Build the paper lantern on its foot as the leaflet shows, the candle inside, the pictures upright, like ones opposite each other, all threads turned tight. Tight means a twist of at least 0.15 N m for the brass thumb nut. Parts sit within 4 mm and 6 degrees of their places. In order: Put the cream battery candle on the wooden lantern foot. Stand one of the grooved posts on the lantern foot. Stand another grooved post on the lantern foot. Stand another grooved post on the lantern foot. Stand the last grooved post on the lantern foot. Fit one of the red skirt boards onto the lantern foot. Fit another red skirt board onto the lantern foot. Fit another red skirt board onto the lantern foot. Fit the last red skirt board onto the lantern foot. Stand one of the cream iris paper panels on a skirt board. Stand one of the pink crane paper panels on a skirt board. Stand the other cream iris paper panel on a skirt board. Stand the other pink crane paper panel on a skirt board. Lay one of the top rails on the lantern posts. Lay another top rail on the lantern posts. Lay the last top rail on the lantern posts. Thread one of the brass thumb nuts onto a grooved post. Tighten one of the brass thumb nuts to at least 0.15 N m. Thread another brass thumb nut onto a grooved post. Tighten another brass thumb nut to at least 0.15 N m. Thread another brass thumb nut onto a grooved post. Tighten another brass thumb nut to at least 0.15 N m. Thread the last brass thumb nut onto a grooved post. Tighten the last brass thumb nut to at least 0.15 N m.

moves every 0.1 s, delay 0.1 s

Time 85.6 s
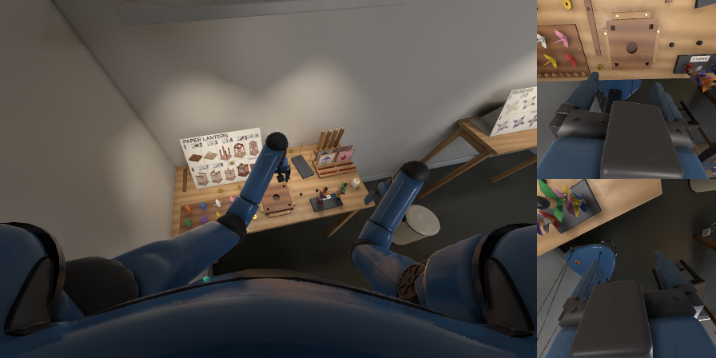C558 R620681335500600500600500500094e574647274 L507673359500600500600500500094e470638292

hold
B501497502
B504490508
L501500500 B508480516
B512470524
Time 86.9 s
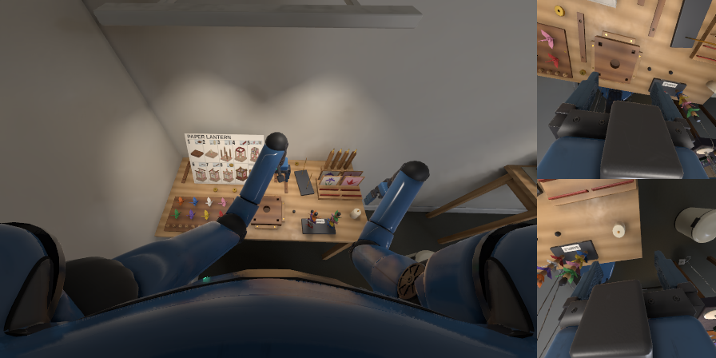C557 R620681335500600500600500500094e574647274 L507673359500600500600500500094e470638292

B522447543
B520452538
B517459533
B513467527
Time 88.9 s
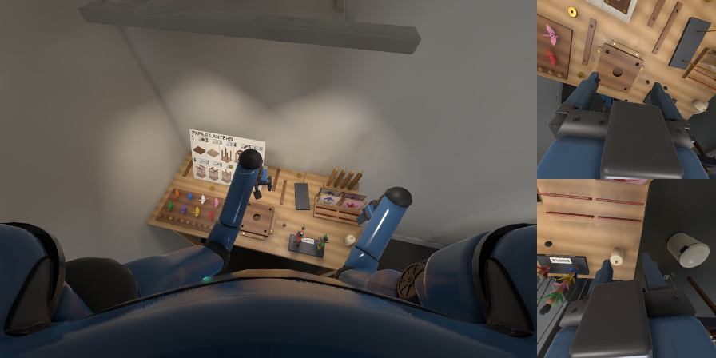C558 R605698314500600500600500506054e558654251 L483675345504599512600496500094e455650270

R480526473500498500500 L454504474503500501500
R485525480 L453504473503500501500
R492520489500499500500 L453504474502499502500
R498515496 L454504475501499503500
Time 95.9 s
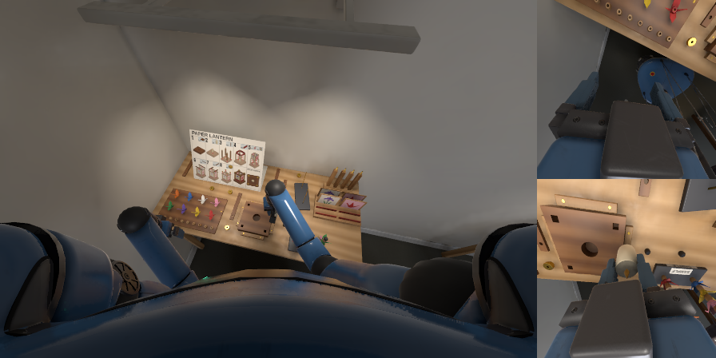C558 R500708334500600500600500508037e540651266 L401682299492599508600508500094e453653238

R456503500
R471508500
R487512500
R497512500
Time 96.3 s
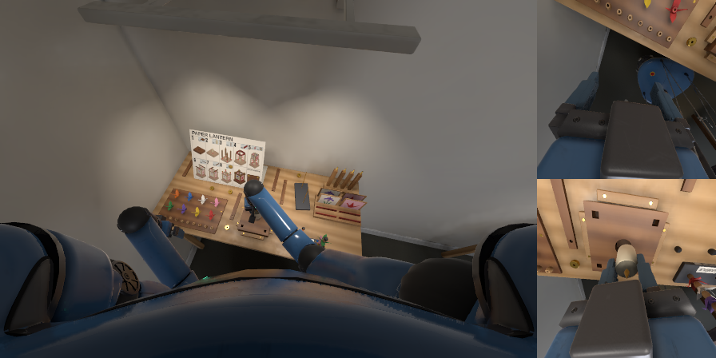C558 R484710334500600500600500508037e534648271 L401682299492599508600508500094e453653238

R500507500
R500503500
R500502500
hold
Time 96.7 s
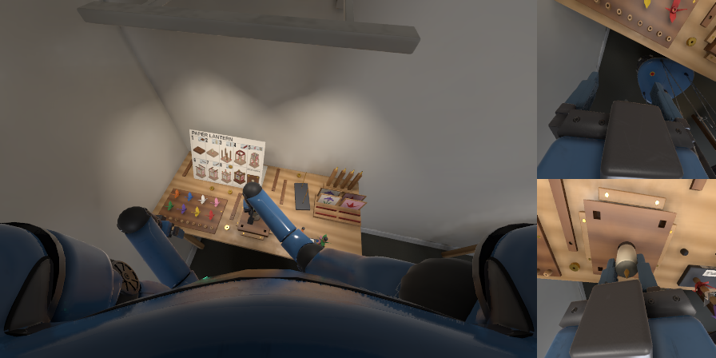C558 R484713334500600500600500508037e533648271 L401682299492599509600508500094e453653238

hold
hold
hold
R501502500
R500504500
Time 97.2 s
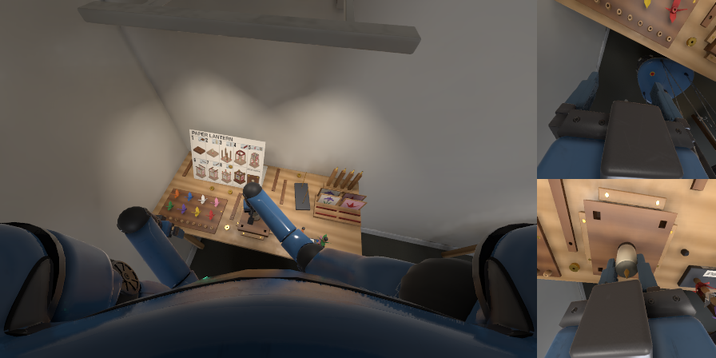C558 R484713334500600500600500508037e533648271 L401682299492599509600508500094e453653238

R500506500
R500507501
R500508501
R500509500
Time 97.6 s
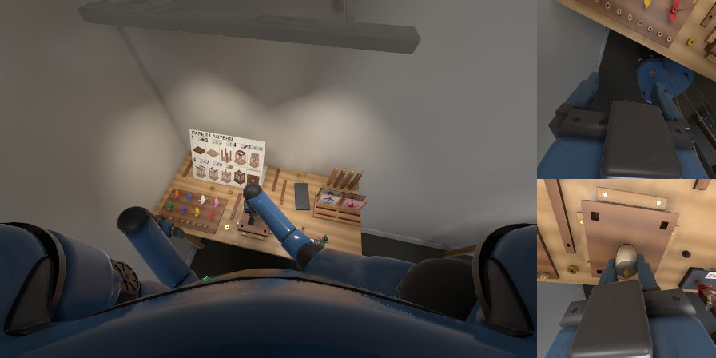C558 R484717334500600500600500508037e533648272 L401682299492599509600508500094e453653238

R500510499
R500510499
R500509500
R500507500500500500517
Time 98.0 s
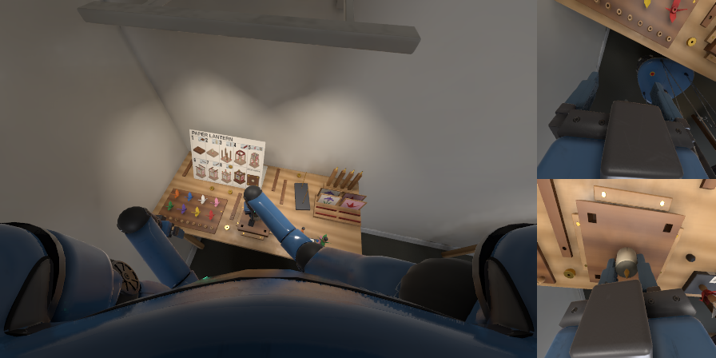C558 R484721334500600500600500508037e533648272 L401682299492599509600508500094e453653238

hold
hold
hold
hold
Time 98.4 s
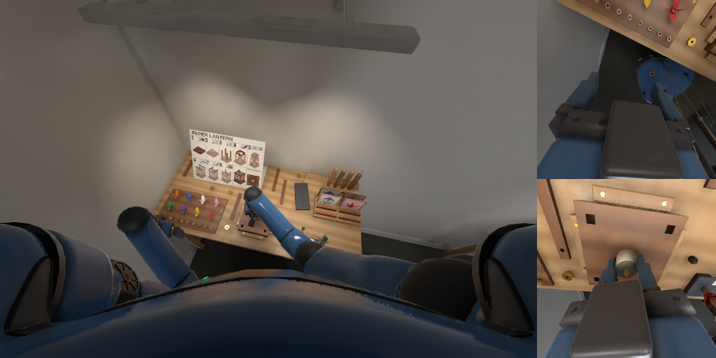C558 R484722334500600500600500508045e533648273 L401682299492599509600508500094e453653238

R500500500
R500500500
hold
hold
R500489500500500500474
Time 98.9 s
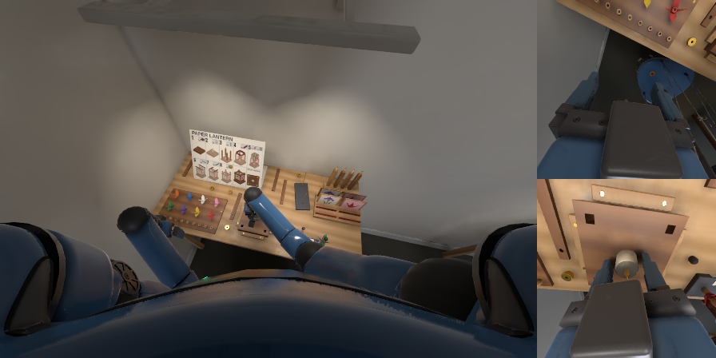C558 R484723334500600500600500508054e533647273 L401682299492599509600508500094e453653238

R501476500
R503463501
R507456503500501500500
R521462510500502500500
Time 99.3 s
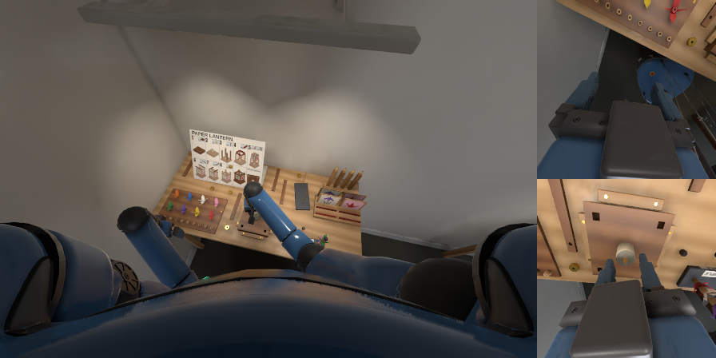C558 R485708335499600500600501508030e534648271 L401682299493599509600508500094e453653238

R535472517499503500500
R543479521499504499500
R546481522500504499500
R547482522500504500500
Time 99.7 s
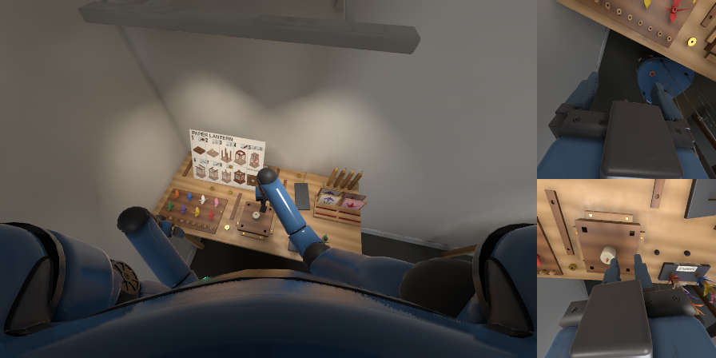C558 R503697343499600500600501502028e540649273 L401682299493599509600507500094e453653238

R546482522500504500500
R545481522500504499500
R545482522500504499500
R546483523500503499500
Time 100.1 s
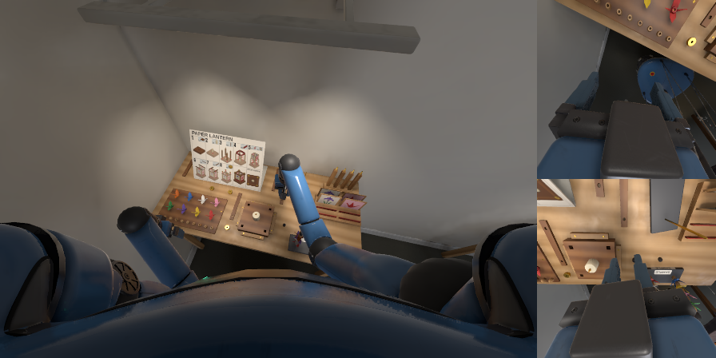C558 R523689353499600500600501496028e545648278 L401682299493599509600507500094e453653238

R546484523500503499500
R546486522500504499500
R547488523500505500500
R547489523500504500500
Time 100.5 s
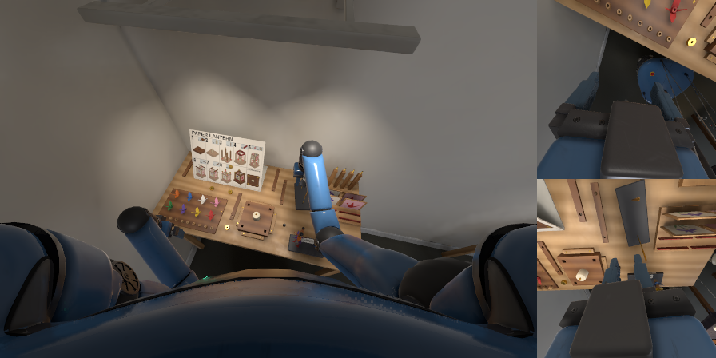C558 R544683363499600500600501490028e550645286 L401682299493599509600507500094e453653238

R547489523500504499500
R547489523501504499500
R548489523501504499500
R547489522500504500500
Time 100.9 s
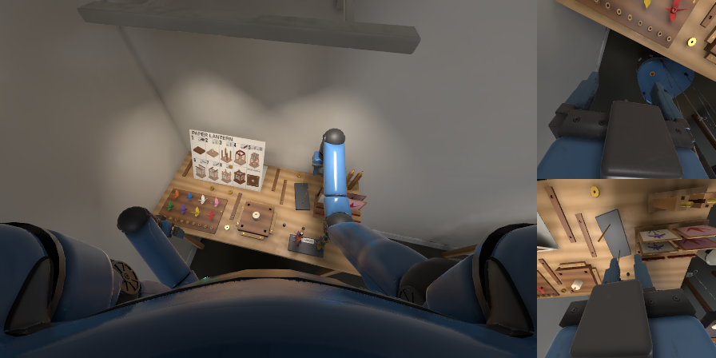C558 R565678373500600500599500484028e558639296 L401682299493599509600507500094e453653238

R546490522500504500500
R543493521500504499500
R538497518501503499500
R524505511501502500500
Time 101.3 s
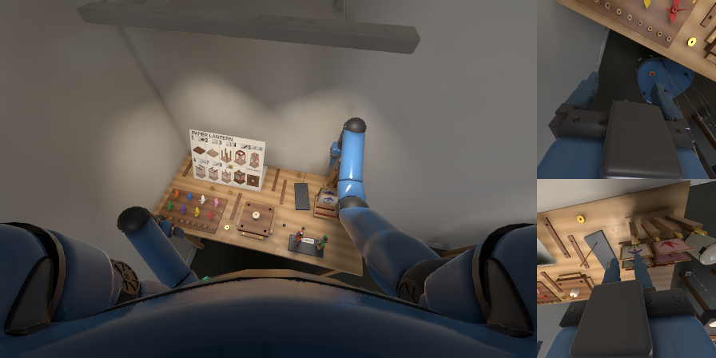C558 R584675382500600500598500479028e567631305 L401682299492599509600508500094e453653237

R510511505
R503510502
R500506500
R499504499
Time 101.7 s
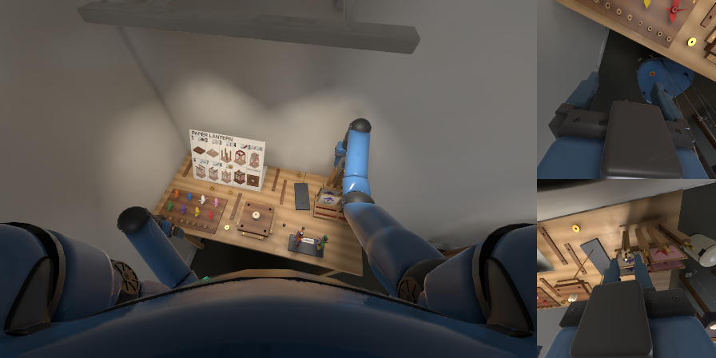C558 R587679384499600500598501478028e568629306 L401682299492599509600508500094e453653238

hold
R500501500
hold
hold
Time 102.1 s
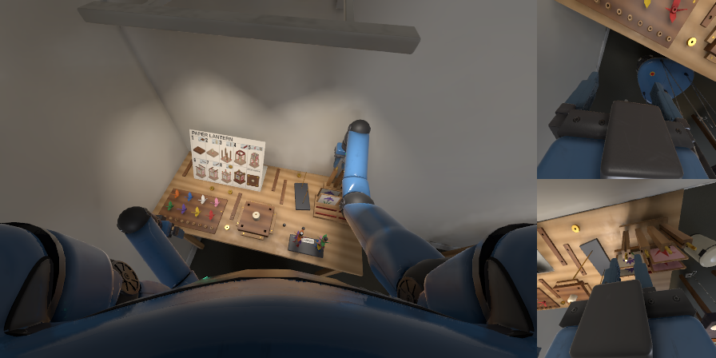C558 R586680384500600500598500478028e568630306 L401682299492599509600508500094e453653238

hold
R500509500
R499518499499500499500
R499523499
R500523500
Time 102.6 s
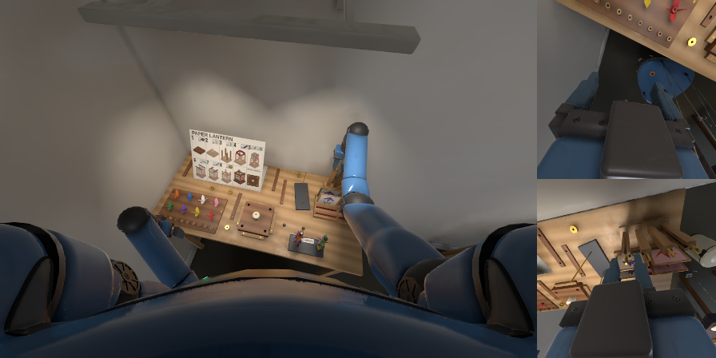C558 R586685384500600499598499478028e568630306 L401682299492599509600508500094e453653238

R500519500
R500513500
R500506500
hold
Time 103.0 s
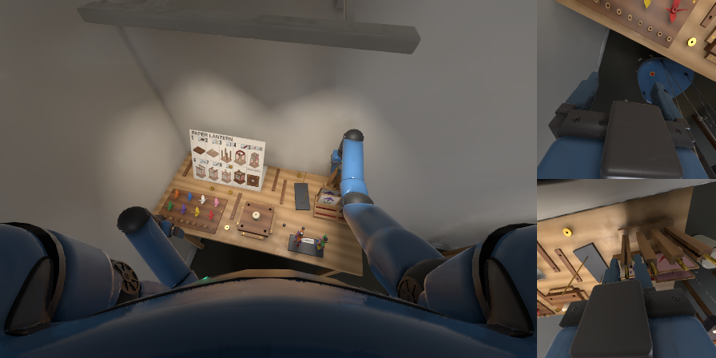C558 R586693383500600499598499478028e568630306 L401682299492599509600508500094e453653238

hold
R500500499501500500472
hold
R500500500
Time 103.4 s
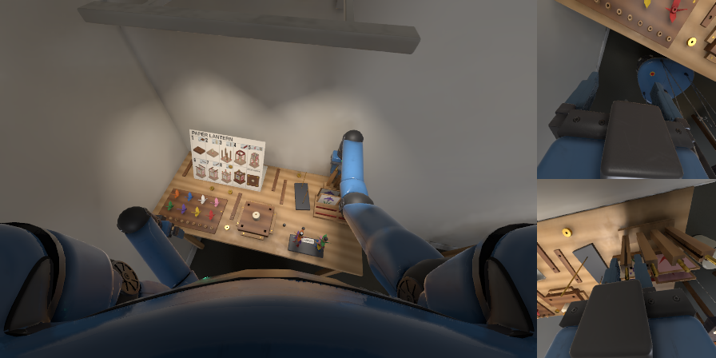C558 R586693383500600500598500478028e568630305 L401682299492599509600508500094e453653238

hold
hold
hold
hold
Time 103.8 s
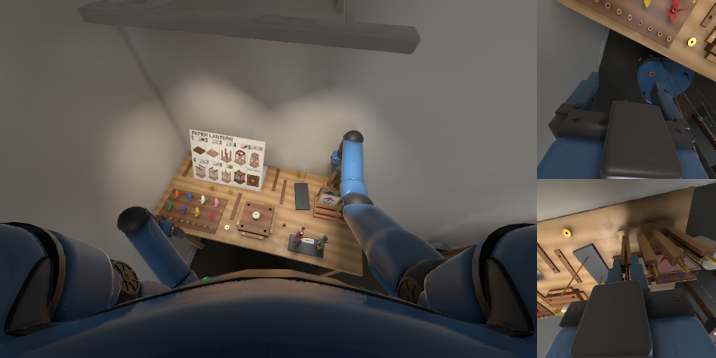C558 R586693383501600500598500478017e568630306 L401682299492599509600508500094e453653238

hold
R500491500
R500482500
R500472500
R499464498
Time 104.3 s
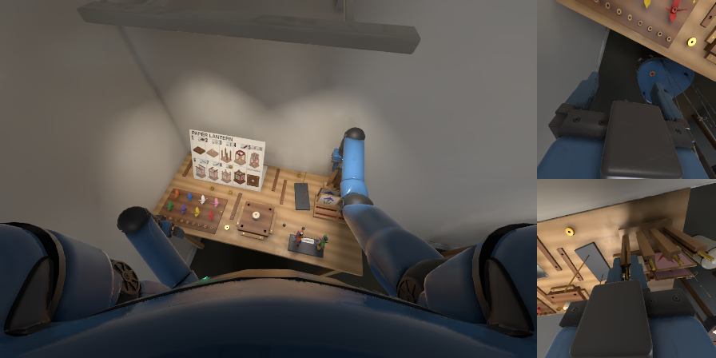C558 R586686384500600500598500478017e568630305 L401682299492599508600508500094e453653238

R493457492
R487457484
R484467474505500499500
R483478467510500498500
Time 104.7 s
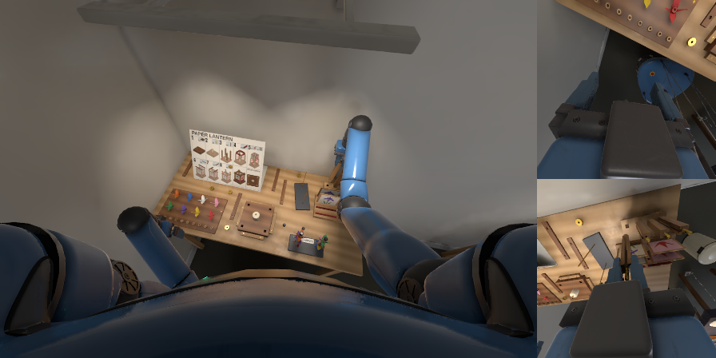C558 R582669377501600504598500478017e565635300 L401682299492599508600508500094e453653237

R481485461513500498500
R478488457514500498500
R475493455512500499500
R473497456508500500500
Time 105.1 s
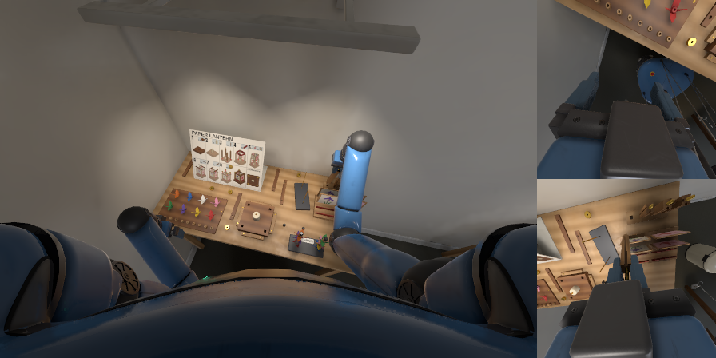C558 R572663359504597524598501478017e559648278 L401682299492599508600508500094e453653238

R469501458505500501500
R466503458503500502500
R465504459502499503500
R464506460502499503500
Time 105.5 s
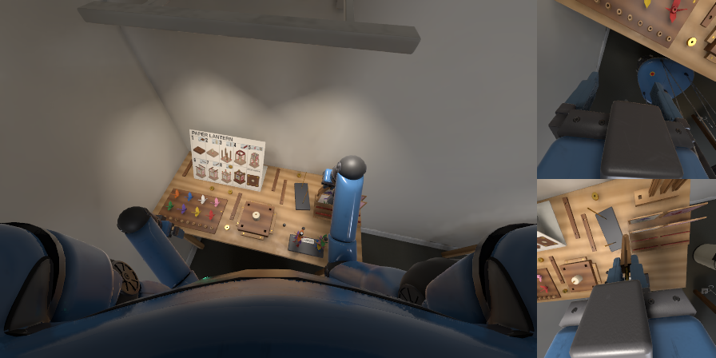C558 R558664341502595530598505479017e554653257 L401682299492599508600508500094e453653238

R461507462502499504500
R459507464502499505500
R456506468501499506500
R452506472499499507500
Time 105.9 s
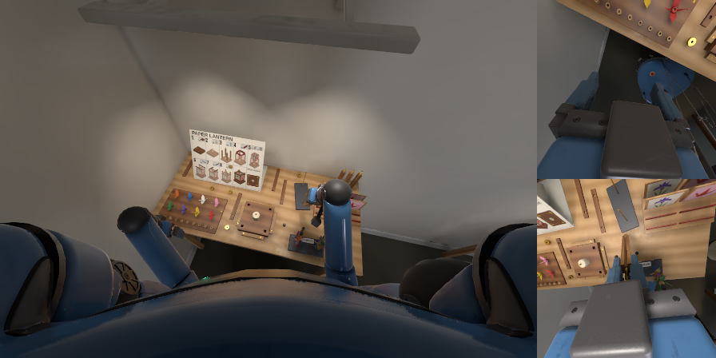C558 R540666325496594533597511480017e555654240 L401682299492599509600508500094e453653238

R449506478497499507500
R448506483495499506500
R446506489494499505500
R444505494493499504500
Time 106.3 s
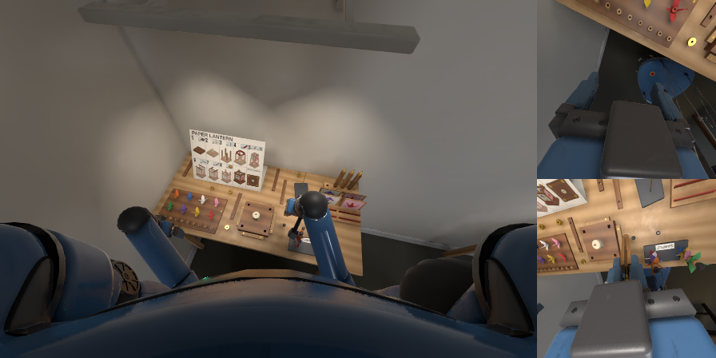C558 R517669317488595527596518480017e556654241 L401682299492599509600508500094e453653238

R444504498493499503500
R445503500493499502500
R446504502494499500500
R446507504494500499500
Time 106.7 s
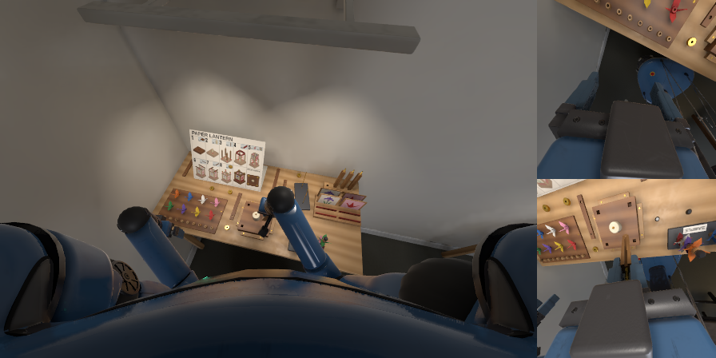C558 R494670317486597518596517479017e547653254 L401682299492599508600508500094e453653238

R448511506493500497500
R450514509492500495500
R456516511491500493500
R463518511491500492500
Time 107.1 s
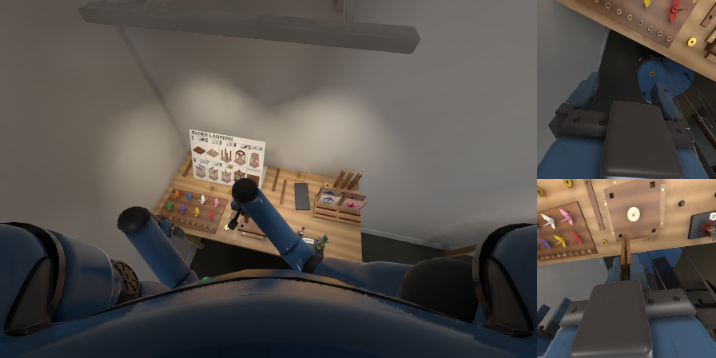C558 R473676321494600506597507477017e530648267 L401682299492599509600508500094e453653238

R476517508494500494500
R489515504497500497500
R496512501
R500508500
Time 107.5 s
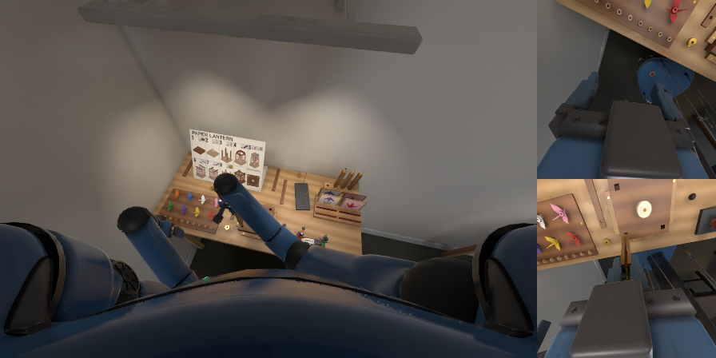C558 R466683323501600500597499477017e524645272 L401682299493599508600508500094e453653237

R500504500
R500502500
hold
hold
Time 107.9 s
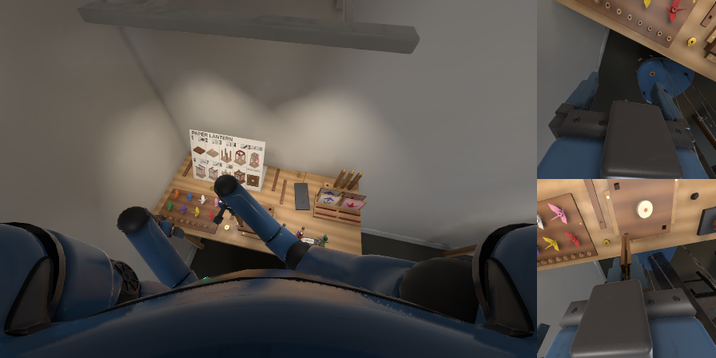C558 R466684323500600500597500477017e524645272 L401682299492599509600508500094e453653238

hold
hold
hold
hold
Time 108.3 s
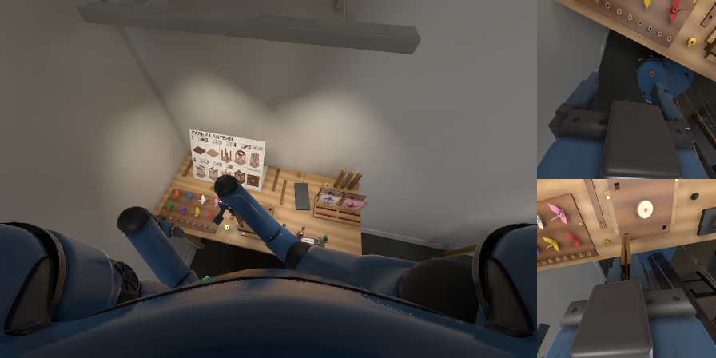C558 R466684323500600500597500477017e524645272 L401682299492599509600508500094e453653238

R501502499500499500500
R501504499
R501505499
R501506499
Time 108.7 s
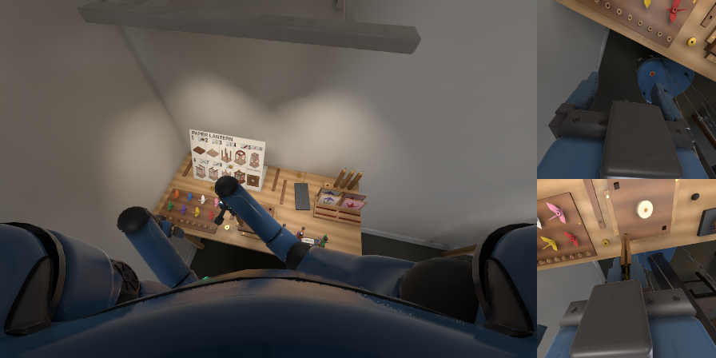C558 R466686322500600500598500478017e525645271 L401682299492599509600508500094e453653238

R500508500
R500509500
R500510500
R500510500
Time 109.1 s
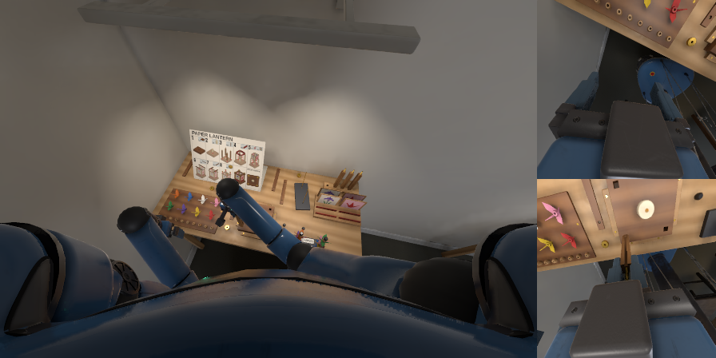C558 R466690322500600500598500478017e525646271 L401682299492599509600508500094e453653238

R500508500
R500507500500500500511
hold
hold
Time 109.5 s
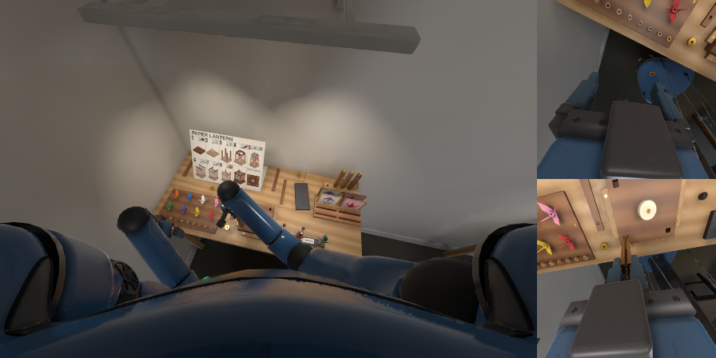C558 R466693323500600500598500478026e525646271 L401682299492599509600508500094e453653238

hold
hold
hold
R500489499
R500477499
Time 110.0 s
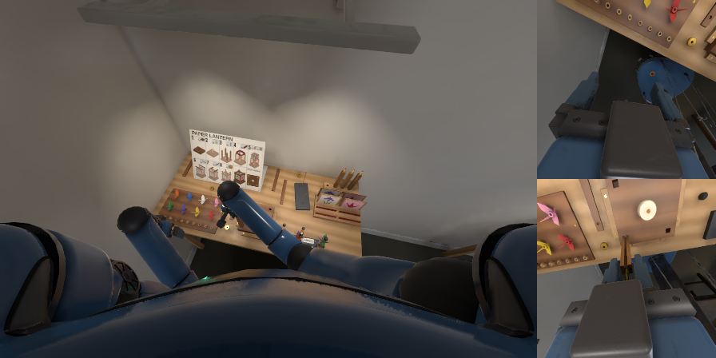C558 R466692322500600500598500478028e525646270 L401682299492599508600508500094e453653238

R501465500502500502500
R505460502504500504500
R519468508505500505500
R535481514506500505500
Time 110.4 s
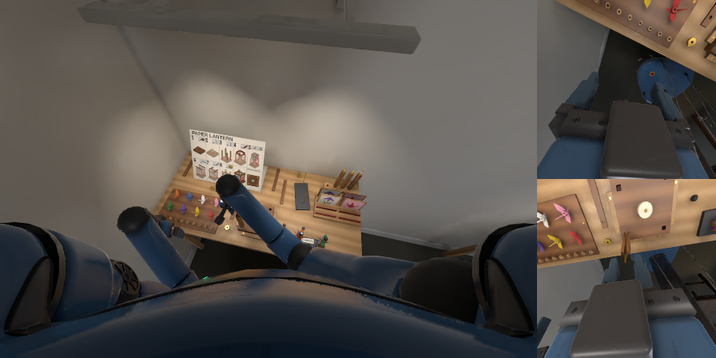C558 R468677323496600504597505478028e528647270 L401682299493599509600507500094e453653238

R546492518505500503500
R550498520503500501500
R550500521503500500500
R549501521503500499500
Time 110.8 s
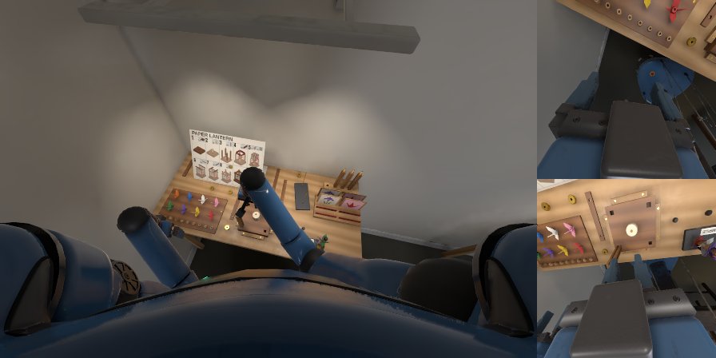C558 R488674331491599511597511479028e538650267 L401682299492599509600508500094e453653238

R549500520502500498500
R550500520502500498500
R550500521502500497500
R551500521
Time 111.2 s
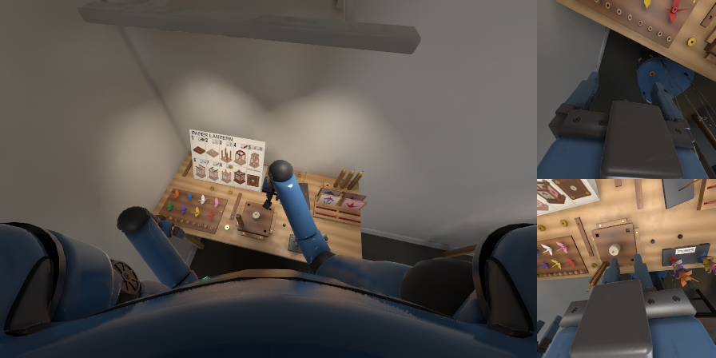C558 R510674340493599514597510479028e545651267 L401682299493599509600507500094e453653238

R551500521501501497500
R550500520500501497500
R549499520500500497500
R550499521500500497500
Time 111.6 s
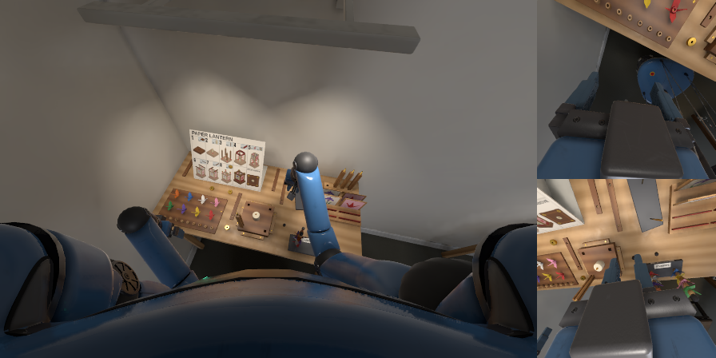C558 R532674349496599514597507479028e549650271 L401682299492599509600508500094e453653238

R550500521499500497500
R550500521498500497500
R550499521497500498500
R549499520496501498500
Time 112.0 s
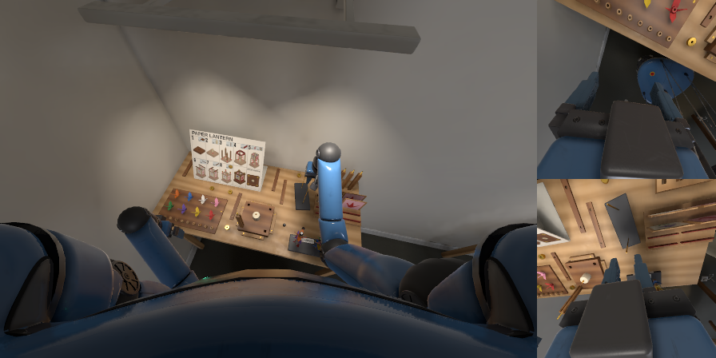C558 R554674359499599512598503479028e555647280 L401682299493599509600507500094e453653238

R549499520496501498500
R548499520495500499500
R548499520494500500500
R548499520494500500500
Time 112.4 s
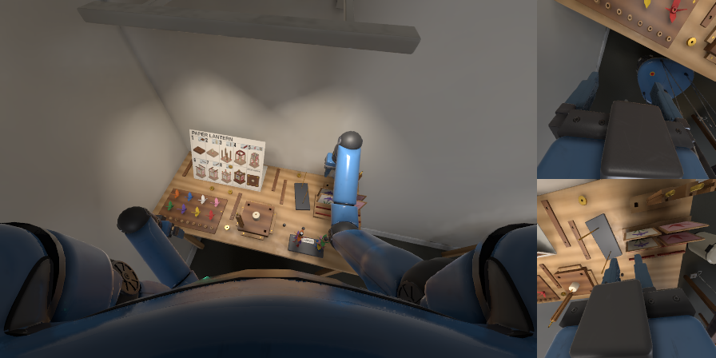C558 R576673367500600504598501479028e563641293 L401682299493599509600507500094e453653238

R549499520497500500500
R548499520
R544502518
R537506515
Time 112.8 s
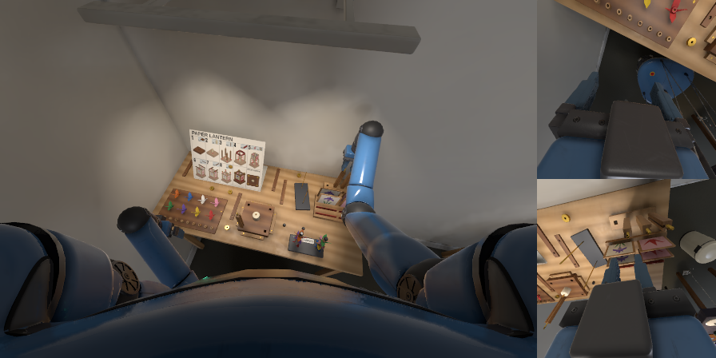C558 R597673376500600500598500479028e574631303 L401682299492599509600508500094e453653237

R523510510
R509513505
R502511502
R500507500
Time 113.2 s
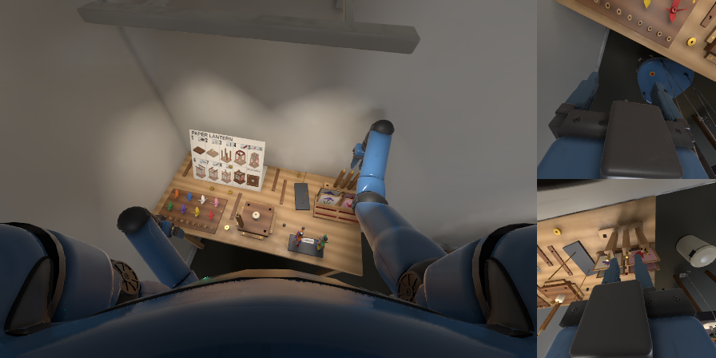C558 R606678380500600500598500479028e577628305 L401682299492599509600508500094e453653238

R499503500500500500500
R499502500
hold
hold
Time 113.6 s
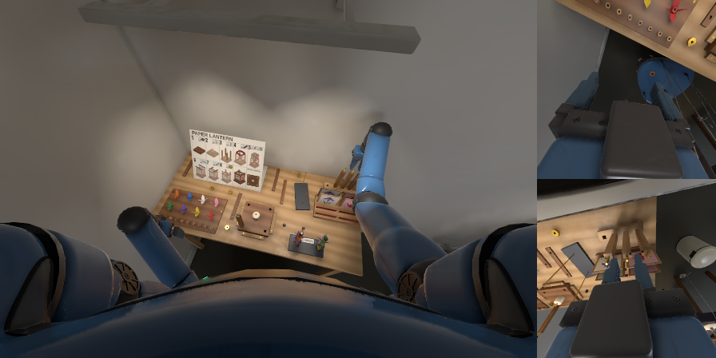C558 R606680380500600500598500479028e577628306 L401682299492599509600508500094e453653238

hold
R500509498
R500518497
R500523498500501500500
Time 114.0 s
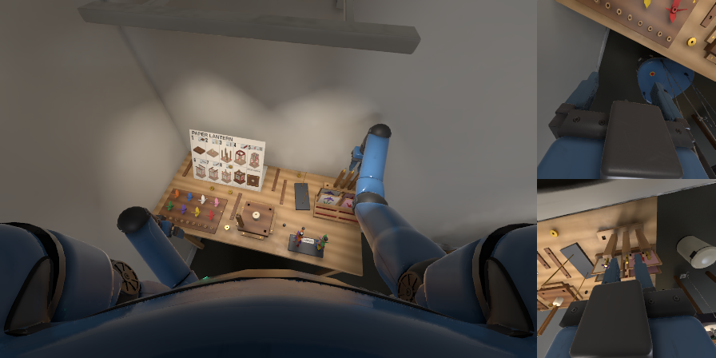C558 R606684379500600500598500479028e577628305 L401682299492599509600508500094e453653238

R500523500
R500519500
R500513500
R500506500
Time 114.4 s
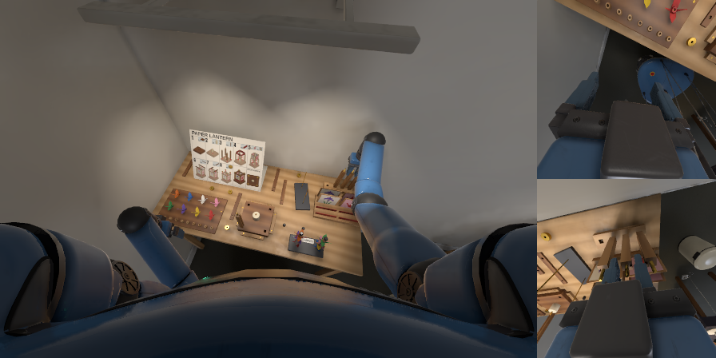C558 R606693379500600500597500478028e577628305 L401682299492599509600508500094e453653238

hold
hold
R500500500500500500472
hold
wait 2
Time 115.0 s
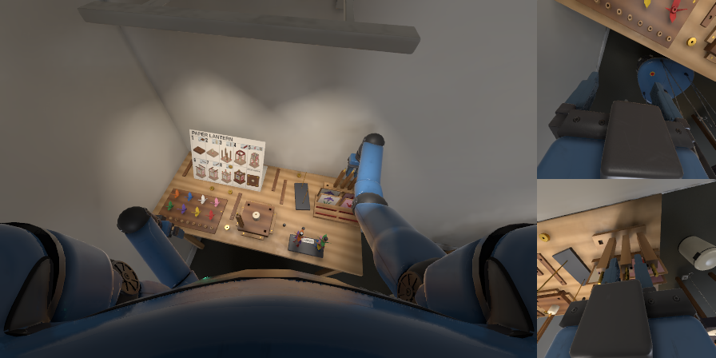C558 R606693379500600500597500478028e577628305 L401682299492599509600508500094e453653238

hold
hold
hold
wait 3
R500491499
